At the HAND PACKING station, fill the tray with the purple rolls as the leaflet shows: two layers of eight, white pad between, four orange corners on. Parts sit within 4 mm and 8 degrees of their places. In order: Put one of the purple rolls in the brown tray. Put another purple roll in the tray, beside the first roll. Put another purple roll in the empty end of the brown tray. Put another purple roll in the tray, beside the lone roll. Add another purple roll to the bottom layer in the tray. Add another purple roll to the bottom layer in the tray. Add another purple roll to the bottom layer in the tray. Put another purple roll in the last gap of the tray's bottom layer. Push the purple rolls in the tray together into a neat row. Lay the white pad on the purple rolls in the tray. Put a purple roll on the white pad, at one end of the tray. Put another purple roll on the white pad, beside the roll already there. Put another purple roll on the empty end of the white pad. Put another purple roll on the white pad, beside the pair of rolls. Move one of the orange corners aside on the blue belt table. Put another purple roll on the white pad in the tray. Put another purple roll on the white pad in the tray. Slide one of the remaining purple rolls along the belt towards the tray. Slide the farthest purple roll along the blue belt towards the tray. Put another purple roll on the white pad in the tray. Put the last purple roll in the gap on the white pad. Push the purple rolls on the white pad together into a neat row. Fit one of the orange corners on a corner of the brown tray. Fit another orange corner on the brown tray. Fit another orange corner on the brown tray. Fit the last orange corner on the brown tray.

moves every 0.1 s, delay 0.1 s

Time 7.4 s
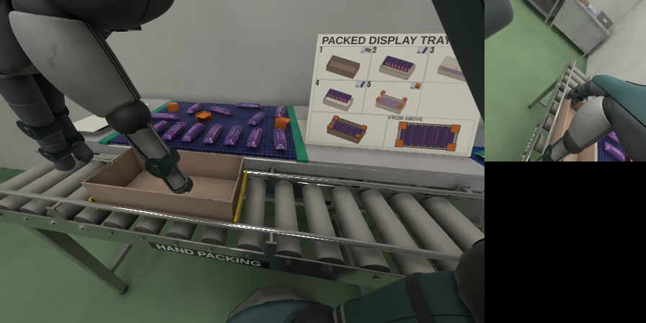C536 R469517278500600500404500529096t515488623i521606624m504606625e552534258 E495536

hold
B495500500
B482500500
B466500500
B455500500
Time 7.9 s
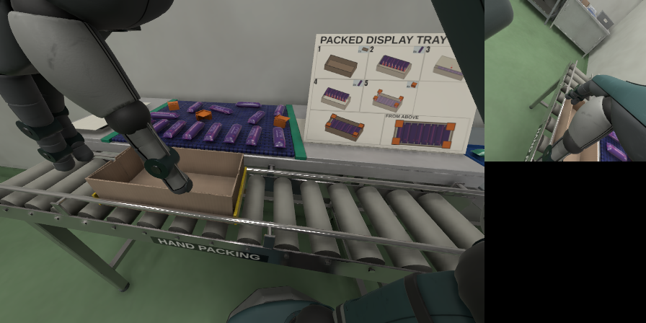C536 R469517278500600499404500529096t515488623i521606624m504606625e552534259 E495536

B451500501
B455500501
B467500500
B483500500
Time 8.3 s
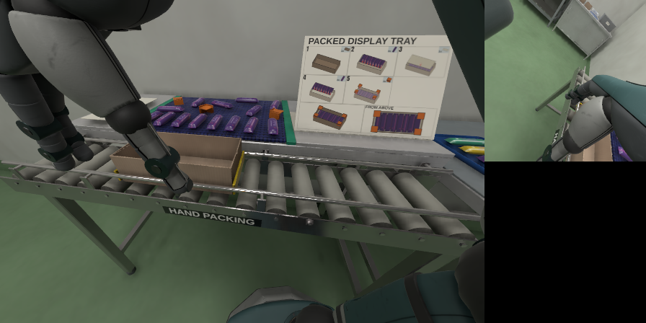C536 R469517278500600500404500529096t515488623i521606624m504606625e552534260 E495536

B496500503
B500500509
B500500517
B500500525
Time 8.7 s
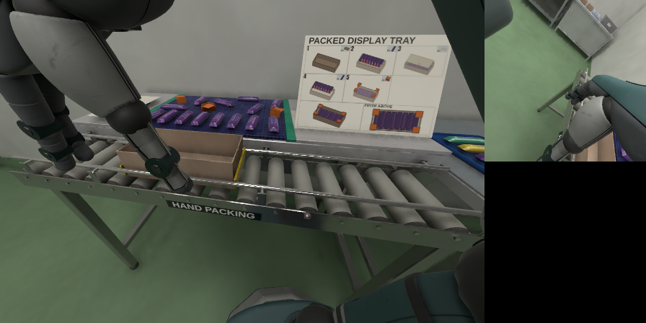C536 R469517278500600500404500529096t515488623i521606624m504606625e552534258 E495536

R500500500 B501500532
B501500540
B500500547
B500500553
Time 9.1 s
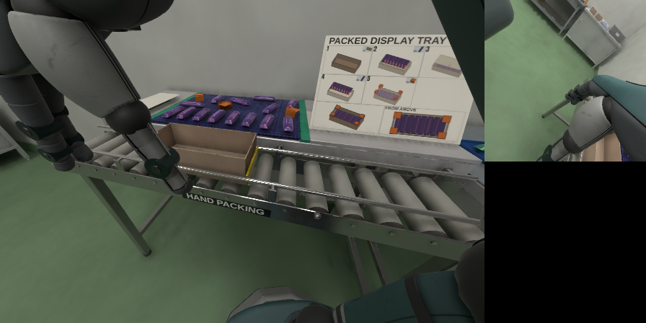C536 R469517278500600499404500529096t515488623i521606624m504606625e553534257 E495536

B500500559
R500500500 B500500565
B500500569
B500500573
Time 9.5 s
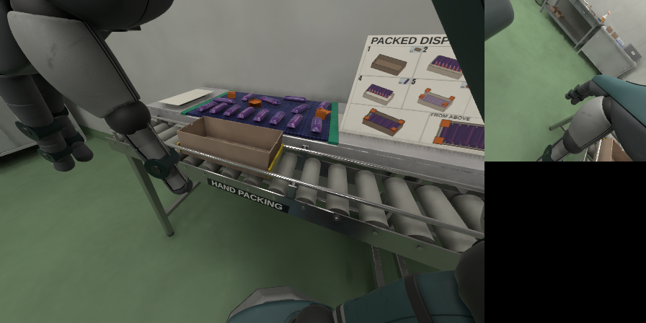C536 R469517278500600499404500529096t515488623i521606624m504606625e553534257 E495536

B500500576
B500500579
B500500582
B500500582
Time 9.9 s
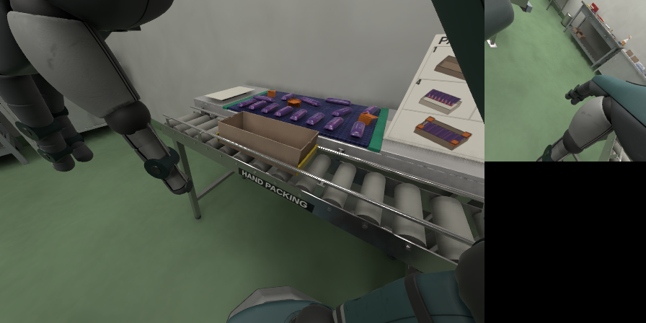C536 R469517278500600499404500529096t515488623i521606624m504606625e553534257 E495536

B500500582
B500500582
B500500581
B500500580
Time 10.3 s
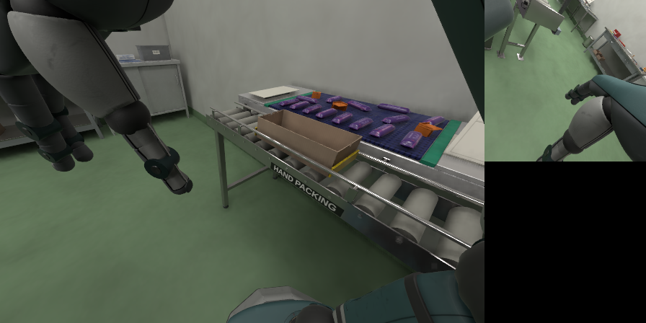C536 R469517278500600499404500529096t515488623i521606624m504606625e553534257 E495536

B500500576
B500500572
B500500567
B500500563
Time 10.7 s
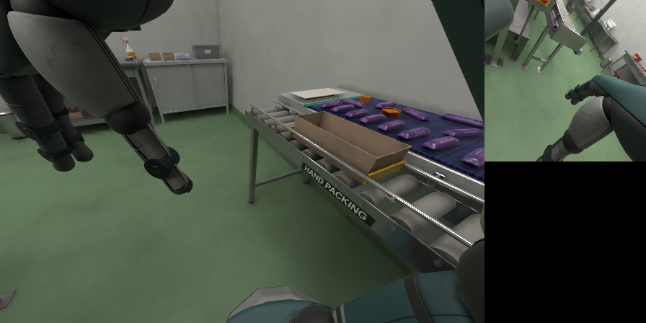C536 R469517278500600499404500529096t515488623i521606624m504606625e553534257 E495536

B500500558
B500500552
B500500545
B500500538
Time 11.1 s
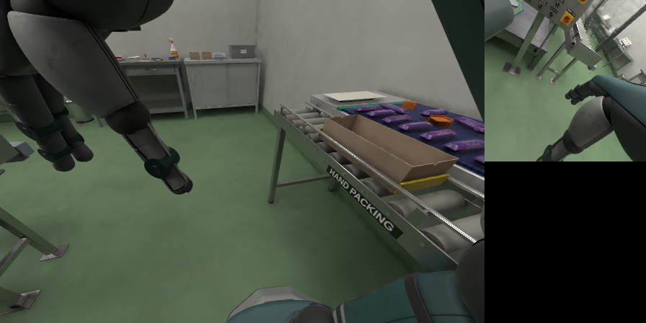C536 R469517278500600499404500529096t515488623i521606624m504606625e553534258 E495536

B500500530
B500500523
B500500515
B500500507
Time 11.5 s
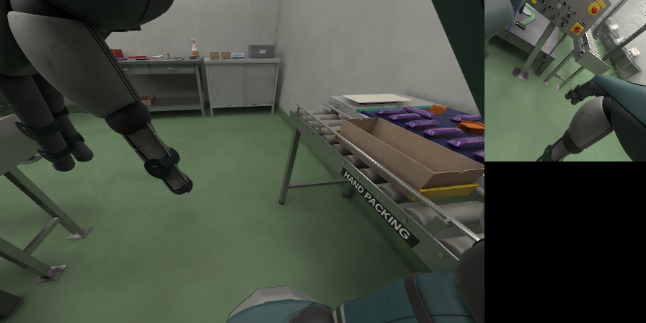C536 R469517278500600499404500529096t515488623i521606624m504606625e552534258 E495536

R500500501 B503500501
B511500500
R500500501 B522500499
B532500499
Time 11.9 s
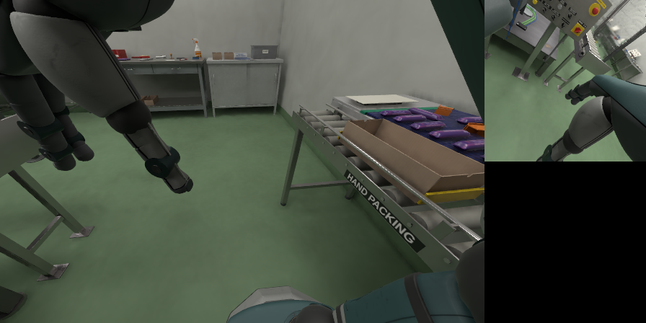C536 R469517279500600500404500529096t515488623i521606624m504606625e552534257 E495536

B541500499
B549500500
B556500500
B561500500
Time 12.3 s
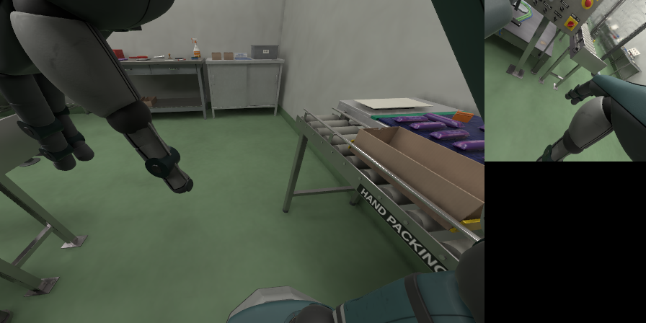C536 R469517278500600500404500529096t515488623i521606624m504606625e553534255 E495536

B565500499
B566500499
B567500500
B567500500
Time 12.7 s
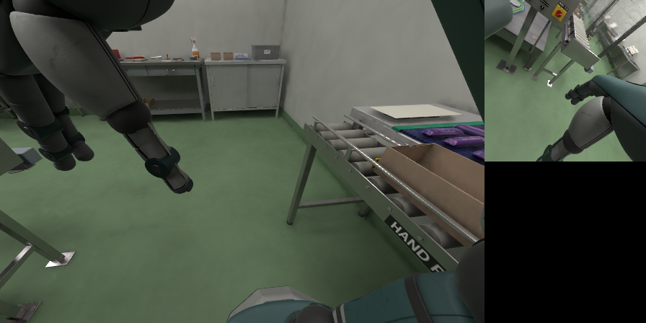C536 R469517278500600500404500529096t515488623i521606624m504606625e553534254 E495536

B564500499
B559500499
B553500500
B547500500
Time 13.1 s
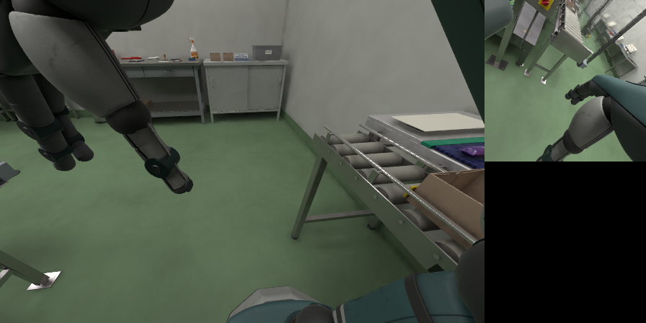C536 R469517278500600500404500529096t515488623i521606624m504606625e552534255 E495536

B538500500
B529500500
B519500500
B509500500
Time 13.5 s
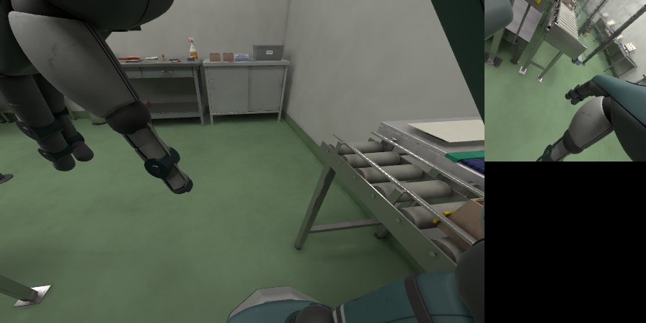C536 R469517278500600499404500529096t515488623i521606624m504606625e552534257 E495536

B502500497
B499500492
B499500485
B500500478
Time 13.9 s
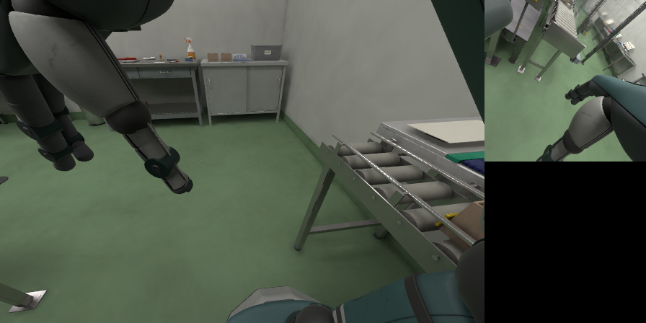C536 R469517278500600500404500529096t515488623i521606624m504606625e552534258 E495536

B500500471
B500500465
B500500459
B500500453
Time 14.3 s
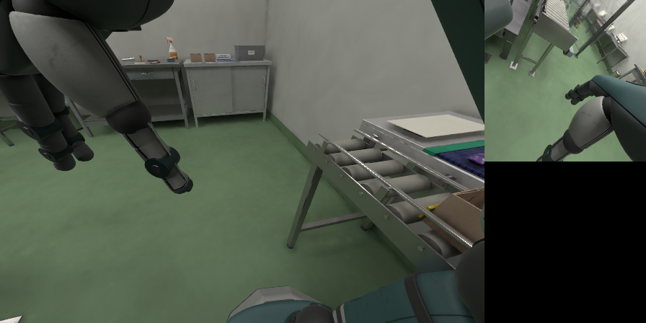C536 R469517278500600500404500529096t515488623i521606624m504606625e552534258 E495536

B500500447
B500500443
R501500501 B500500437
B500500433
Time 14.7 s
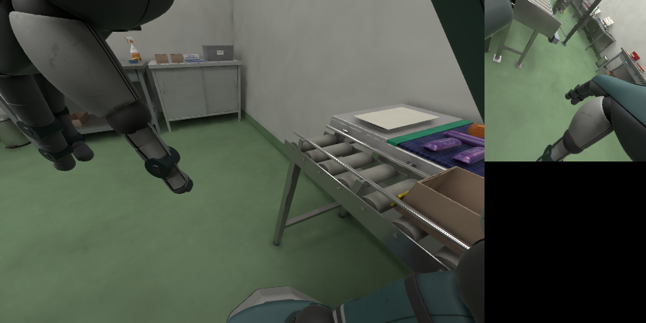C536 R469517278500600500404500529096t515488623i521606624m504606625e552534258 E495536

B500500429
B500500426
B500500423
B500500421
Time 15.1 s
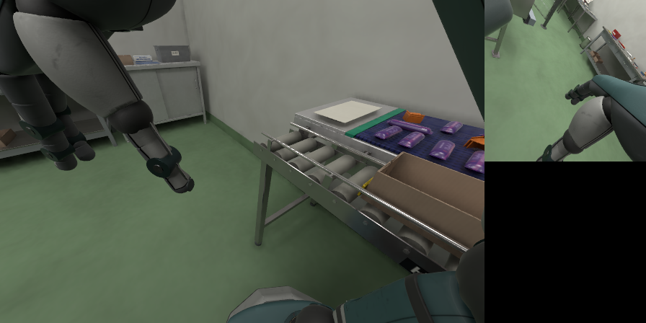C536 R469517279500600500404500529096t515488623i521606624m504606625e552534258 E495536

B500500419
B500500417
B500500416
B500500415
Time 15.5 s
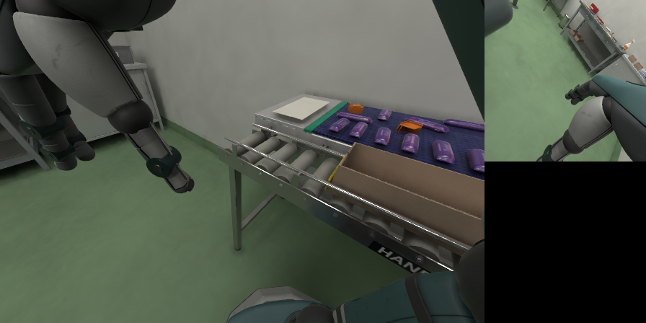C536 R469517279500600500404500529096t515488623i521606624m504606625e552534258 E495536

B500500416
B500500417
B500500419
B500500420
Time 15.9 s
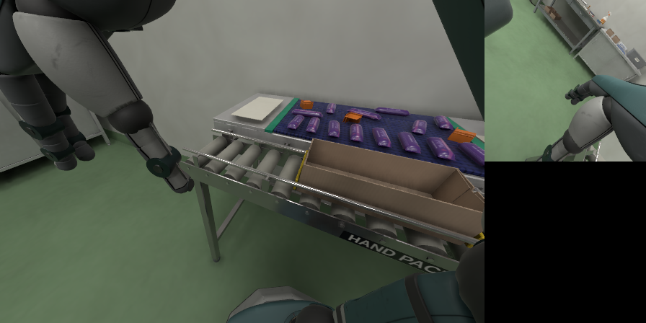C536 R469517279500600500404500529096t515488623i521606624m504606625e552534258 E495536

B500500423
B500500426
B500500429
B500500433
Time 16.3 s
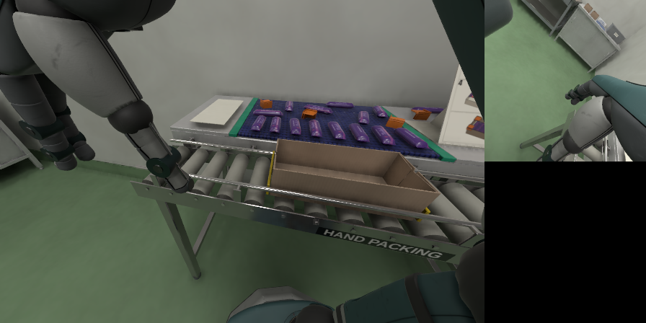C536 R469517279500600500404500529096t515488623i521606624m504606625e552534258 E495536

B500500438
B500500443
B500500448
B500500453
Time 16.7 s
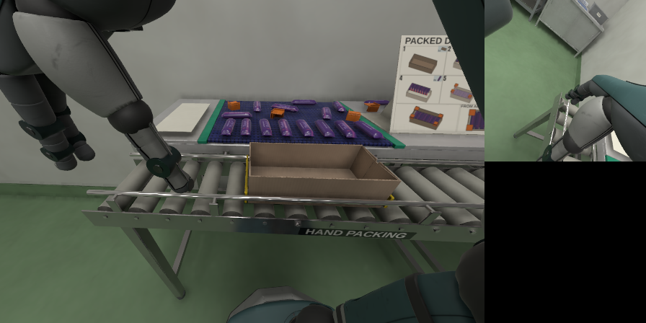C536 R469517279500600500404500529096t515488623i521606624m504606625e552534258 E495536

B500500459
R500500500 B500500466
B500500472
B500500478
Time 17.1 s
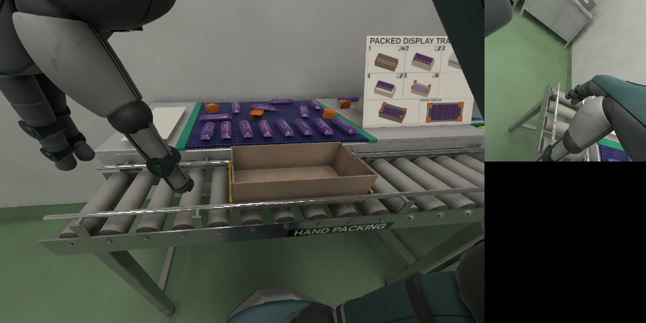C536 R469517279500600500404500529096t515488623i521606624m504606625e552534258 E495536

B500500485
R500500499 B500500492
hold
hold
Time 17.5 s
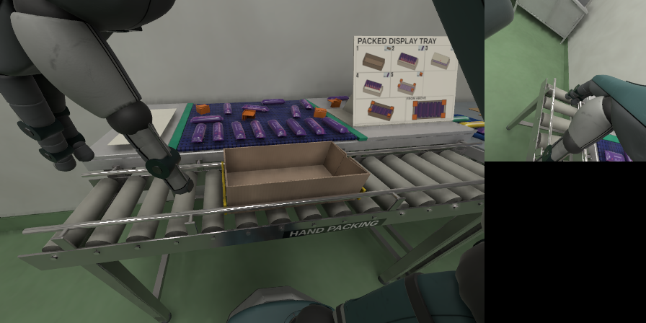C536 R469517278500600500404500529096t515488623i521606624m504606625e552534258 E495536

hold
R500499500
R500497500
R500494500e501494500
R500491500e502489499
R500488500e502486499
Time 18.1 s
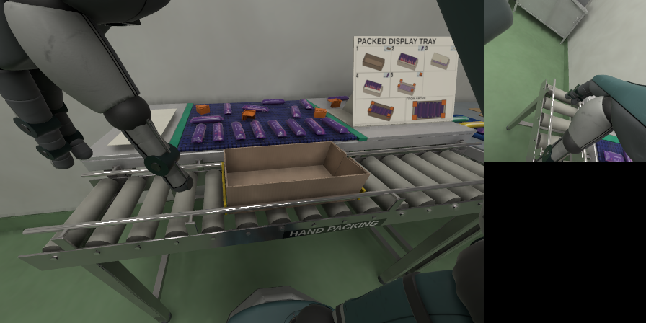C536 R469517278500600500404500529096t515488623i521606624m504606625e552534258 E495536

R500485500e501485500
R500482500e500481500
R500479500e499480500
R500476500e496479501
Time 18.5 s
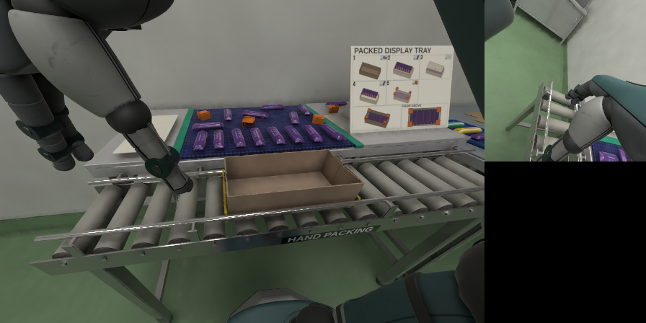C536 R469517278500600500404500529096t515488623i521606624m504606625e552534258 E495536

R500474500e494479502
R500477501e496479501
R500480500e500480500
R500481500e501480500
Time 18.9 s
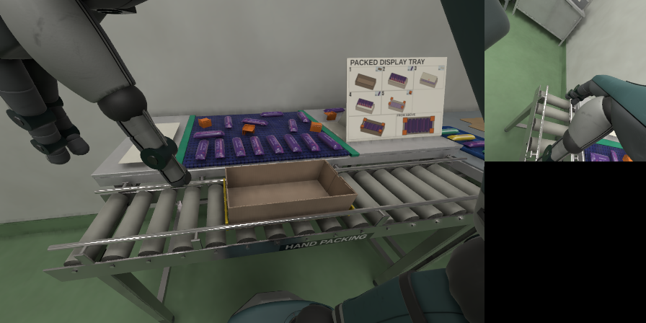C536 R469515278500600500404500529096t515488623i521606624m504606625e551534258 E495536

R500480500e501480500
R500480500e500479500
R500479500e500480500
R500480500e501480500
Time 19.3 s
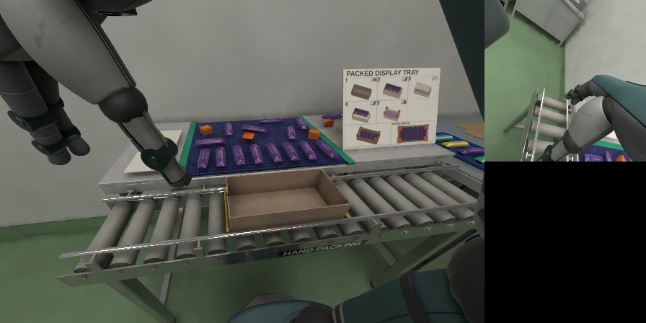C536 R469516278500600500404500529096t515488623i521606624m504606625e551534258 E495536

R500480500e500480500
R501480500e500480500
R500481500e501480500
R500479500e500480500
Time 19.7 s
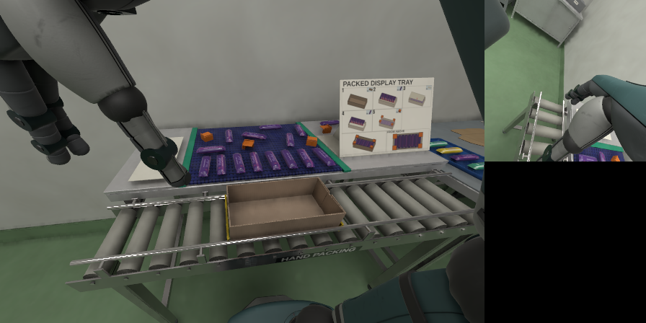C536 R469515278500600500404500529096t515488623i521606624m504606625e551534258 E495536

R500479500e499480500
R500480500e500480500
R501481500e501480500
R500481500e501480500
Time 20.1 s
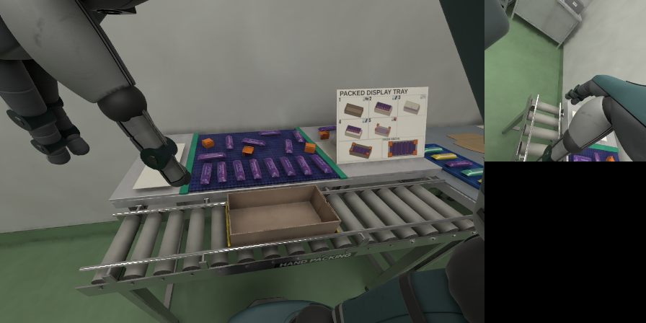C536 R469515278500600500404500529096t515488623i521606624m504606625e551534258 E495536

R500480500e501480500
R500480500e501480500
R500479500e499479500
R500479500e499479500
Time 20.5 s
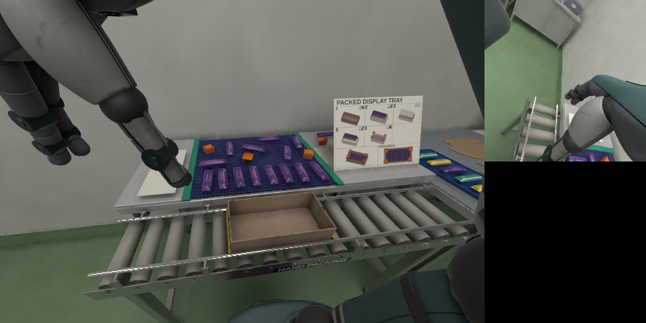C536 R469516278500600500404500529096t515488623i521606624m504606625e551534258 E495536

R500480500e501480500
R501479500e500480500
R500480500e500480500
R500481500e501480500
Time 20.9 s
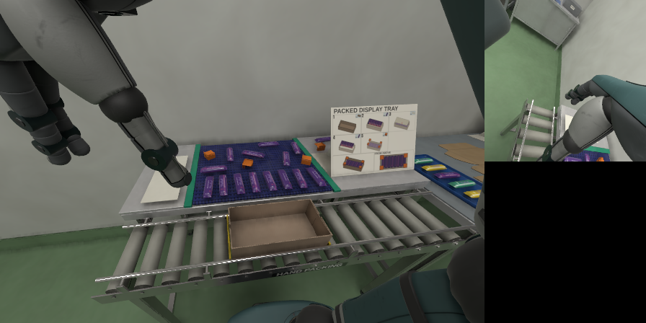C536 R469515278500600500404500529096t515488623i521606624m504606625e551534258 E495536

R500480500e500480500
R500480500e500480500
R500481500e500480500
R500480500e500480500
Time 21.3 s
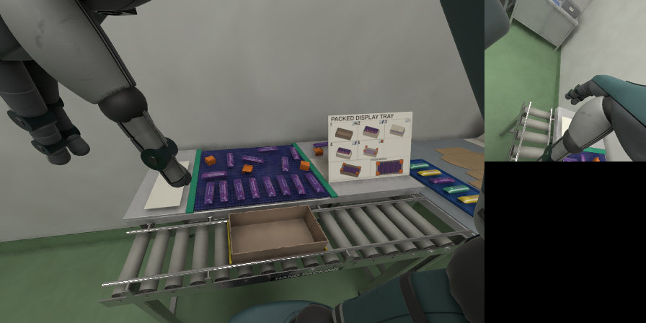C536 R469516278500600500404500529096t515488623i521606624m504606625e551534258 E495536

R500480500e500480500
R500479500e500480500
R501480500e501480500
R500480500e500480500
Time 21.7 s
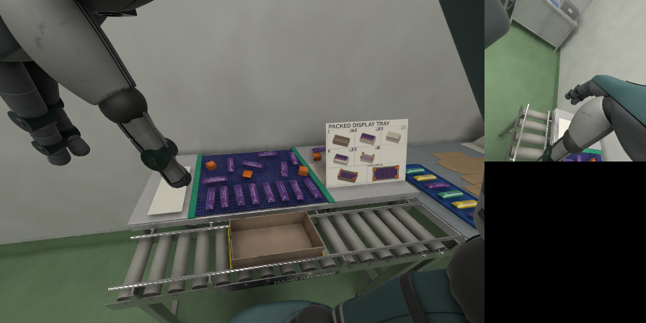C536 R469515278500600500404500529096t515488623i521606624m504606625e551534258 E495536

R500480500e500480500
R500480500e500480500
R500480500e500480500
R500481500e501480500
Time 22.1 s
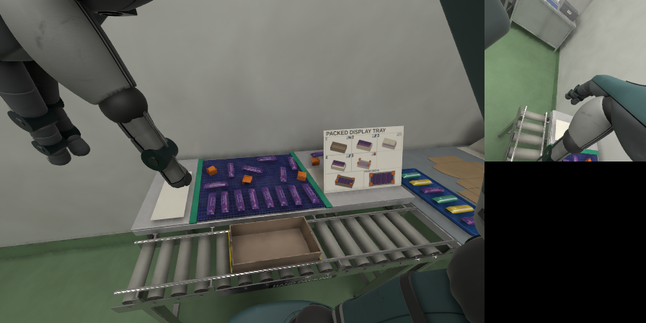C536 R469516278500600500404500529096t515488623i521606624m504606625e551534258 E495536

R500482500e502480499
R500484500e505481499
R500488500e505484499
R500491500e502489499
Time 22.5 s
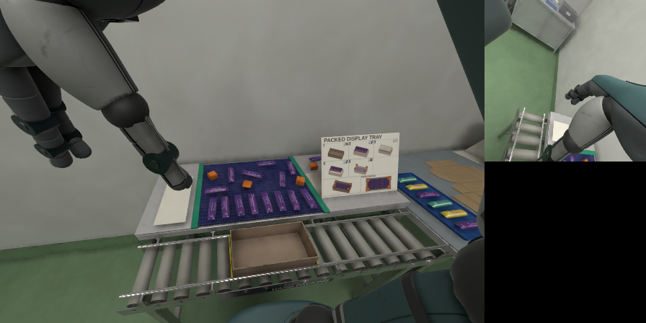C536 R469517278500600499404500529096t515488623i521606624m504606625e552534258 E495536

R501494500e500494500
hold
hold
hold
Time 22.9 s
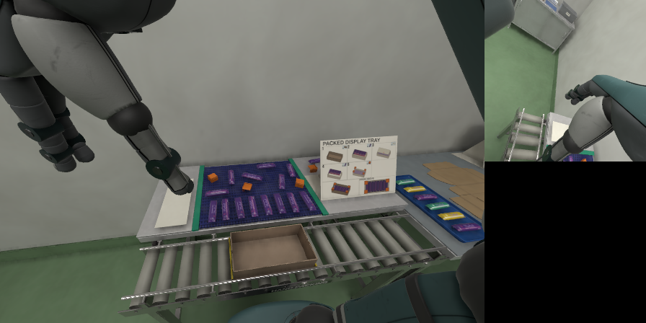C536 R469517278500600500404500529096t515488623i521606624m504606625e553534258 E495536

hold
R500498500
R500493500e499493500
R500486500e500486500
R500480500e499480500
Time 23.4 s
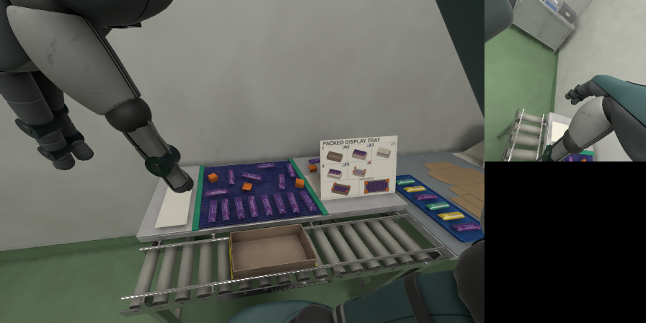C536 R469517278500600500404500529096t515488623i521606624m504606625e552534258 E495536

R500476500e496479501
R500476500e496479501
R500479500e498480500
R500480500e499480500
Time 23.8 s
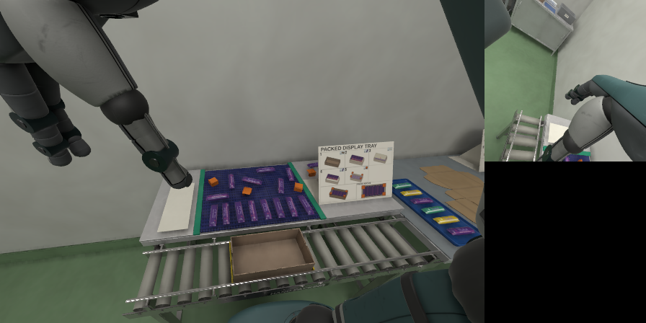C536 R469516278500600500404500529096t515488623i521606624m504606625e551534258 E495536

R500480500e499480500
R500480500e500480500
R500481500e501480500
R500480500e500480500
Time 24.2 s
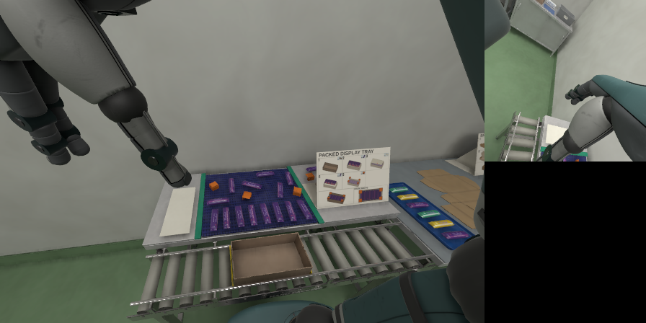C536 R469515278500600499404500529096t515488623i521606624m504606625e551534258 E495536

R500480500e500480500
R500480500e500480500
R501481500e501480500
R501485500e504481499
